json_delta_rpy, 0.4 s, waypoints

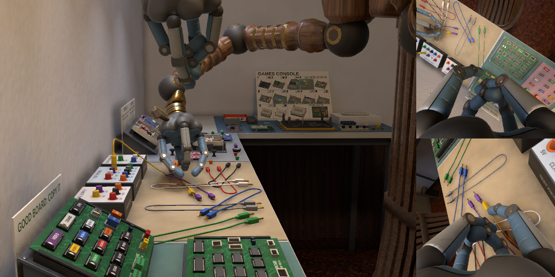R 558 -107 57, -15 64 -75, 16 -74 -66, 0, tips 0 20 149, 20 0 179, 0 -24 109, -19 0 179. L 557 316 341, -14 -29 -95, -96 29 5, 0, tips 0 -19 151, 20 0 179, 0 23 110, -20 0 179. Base. Camera 581 1174 383, -6 -98 -18, -100 6 0

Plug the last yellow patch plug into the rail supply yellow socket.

{"right": {"position": {"x": 0.4, "y": 6.3, "z": -15.6}, "rotation": {"roll": 0.9, "pitch": -0.5, "yaw": -2.0}, "thumb": {"thumb_x": 0.0, "thumb_y": 5.9, "thumb_z": -5.7}, "index": {"index_x": 0.7, "index_y": 0.1, "index_z": 0.2}, "middle": {"middle_x": 0.0, "middle_y": -1.9, "middle_z": 4.7}, "ring": {"ring_x": -1.0, "ring_y": 0.0, "ring_z": 0.0}}, "left": {"position": {"x": -16.7, "y": 51.6, "z": 23.2}, "rotation": {"roll": -0.3, "pitch": 5.5, "yaw": 1.8}, "thumb": {"thumb_x": 0.0, "thumb_y": -7.1, "thumb_z": -10.2}, "index": {"index_x": 0.0, "index_y": 0.1, "index_z": 0.0}, "middle": {"middle_x": 0.0, "middle_y": 2.4, "middle_z": 3.5}, "ring": {"ring_x": -0.4, "ring_y": -0.4, "ring_z": -0.4}}, "base": {"forward": 0.0, "left": -0.1, "turn_left": 0.0}}
